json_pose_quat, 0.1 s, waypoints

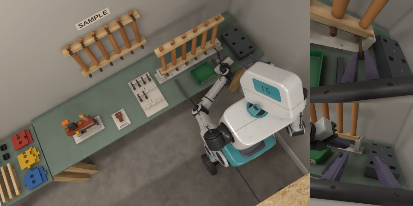R 421 -297 134, 95 17 -26, 17 -98 0, 70. L 577 -192 77, 77 -37 -52, 0 -81 59, 16. Base. Camera -54 480 1631, 33 -6 -94, -48 -87 -12
{"right": {"position": [0.421, -0.297, 0.134], "rotation": [0.053, -0.791, -0.069, -0.605], "gripper": 0.070}, "left": {"position": [0.577, -0.192, 0.077], "rotation": [0.280, 0.860, 0.135, 0.405], "gripper": 0.016}, "base": [0.000, 0.000, 0.000]}

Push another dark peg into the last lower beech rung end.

{"left": {"position": [0.601, -0.193, 0.077], "rotation": [0.277, 0.862, 0.132, 0.403], "gripper": 0.000}}
